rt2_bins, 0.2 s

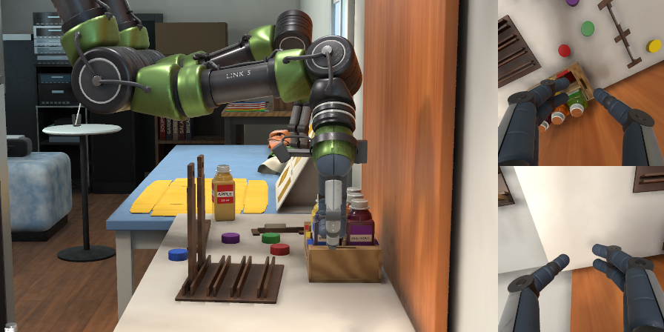R 568 -391 161, 1 7 -100, 7 100 7, 32, tips 0 -25 145, 12 24 147, -12 24 146. L 564 115 218, -1 2 -100, 56 83 2, 33, tips 0 26 146, 12 -24 147, -12 -25 147. Base. Camera 475 -1487 425, -2 99 -15, 100 2 0

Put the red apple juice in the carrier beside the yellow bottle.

0 128 128 128 128 128 128 191 128 128 128 128 128 128 128 128 128 101 162 130 123 125 138 188 128 128 128 128 128 128 128 128 128 128 128 128
